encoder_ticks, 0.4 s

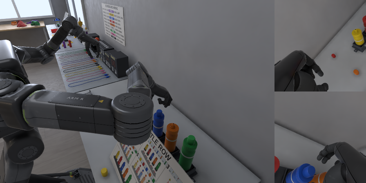R joints 88 50 -96 104 49 -80 85, 530 -271 249, 0 -3 -100, 90 -44 1, 53, tips 15 13 124, 24 81 125, 6 81 125, -10 40 66, -21 40 59. L joints 54 49 -26 116 66 -96 20, 451 238 371, 0 0 -100, -91 42 0, 8, tips 15 -30 125, 15 -63 126, 6 -43 75, -10 -40 66, -22 -39 59. Torso joints 389. Base. Camera 82 -684 732, 51 66 -56, 79 -62 -1
3051,2622,958,3228,2609,1142,3017,53,15,13,124,24,81,125,6,81,125,-10,40,66,-21,40,59,2661,2605,1750,3372,2801,959,2271,8,15,-30,125,15,-63,126,6,-43,75,-10,-40,66,-22,-39,59,389,0,0,2048

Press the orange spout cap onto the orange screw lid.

3031,2477,958,3185,2611,1241,2902,53,15,13,124,24,81,125,6,81,125,-10,40,66,-21,40,59,2660,2605,1750,3372,2801,958,2272,8,15,-30,125,16,-63,126,6,-43,74,-10,-40,66,-21,-39,60,389,0,0,2048
